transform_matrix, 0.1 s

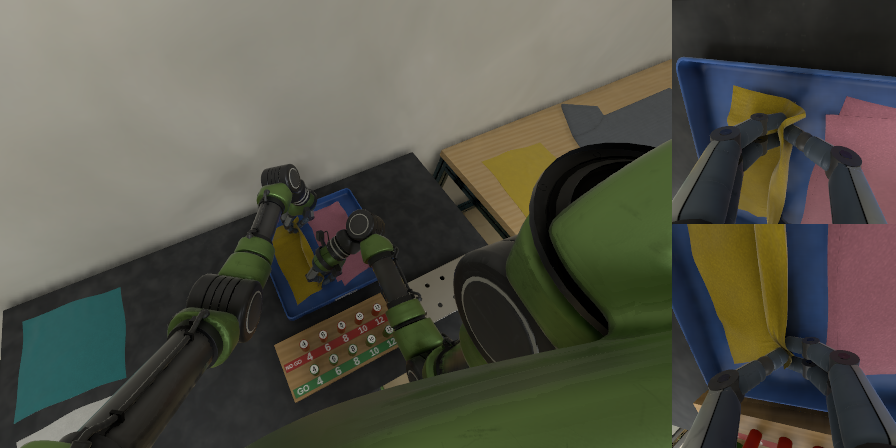R 389 -125 26, 0 25 -97, 1 -97 -25, 0, tips 0 -4 141, 12 8 144, -12 7 144. L 577 -125 26, 0 26 -97, 0 -97 -26, 0, tips 0 6 141, 12 -6 144, -12 -5 144. Base. Camera 94 -31 861, 45 -22 -86, -43 -90 0
right matrix: 1.000 0.006 0.000 0.389 0.006 -0.967 0.253 -0.125 0.001 -0.253 -0.967 0.026; gripper: 0.000; thumb: 0.000 -0.004 0.141; index: 0.012 0.008 0.144; middle: -0.012 0.007 0.144
left matrix: 1.000 0.003 0.000 0.577 0.002 -0.966 0.259 -0.125 0.001 -0.259 -0.966 0.026; gripper: 0.000; thumb: 0.000 0.006 0.141; index: 0.012 -0.006 0.144; middle: -0.012 -0.005 0.144
base: 0.000 0.000 0.000

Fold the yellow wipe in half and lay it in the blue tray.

right matrix: 1.000 0.007 0.003 0.389 0.006 -0.970 0.243 -0.127 0.004 -0.243 -0.970 0.026; thumb: 0.000 0.014 0.131; index: 0.012 -0.010 0.135; middle: -0.012 -0.009 0.136
left matrix: 1.000 0.002 0.000 0.577 0.002 -0.971 0.241 -0.126 0.000 -0.241 -0.971 0.027; thumb: 0.000 -0.013 0.130; index: 0.012 0.009 0.136; middle: -0.012 0.011 0.136
